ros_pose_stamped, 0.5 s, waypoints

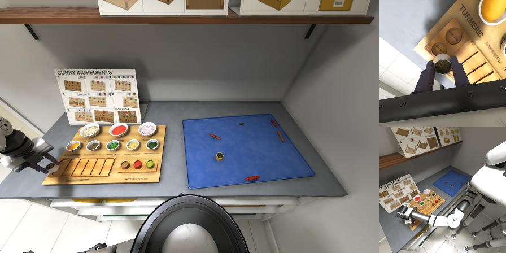R 495 556 84, -1 -1 -100, 87 -50 0, 31. Base. Head 0 48. Camera 249 0 592, 67 0 -74, 0 -100 0
pose: {position: {x: 0.4948, y: 0.5556, z: 0.0838}, orientation: {x: 0.865, y: 0.501, z: -0.005, w: 0.000}}
gripper: {position: 0.0312}
base: {forward: 0.0000, left: 0.0000, turn_left: 0.000}
head: {pan: 0.000, tilt: 0.837}

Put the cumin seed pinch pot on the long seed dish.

pose: {position: {x: 0.4928, y: 0.5676, z: 0.0818}, orientation: {x: 0.865, y: 0.503, z: -0.002, w: -0.002}}
gripper: {position: 0.0264}
base: {forward: 0.0001, left: 0.0000, turn_left: 0.000}
head: {pan: -0.002, tilt: 0.837}
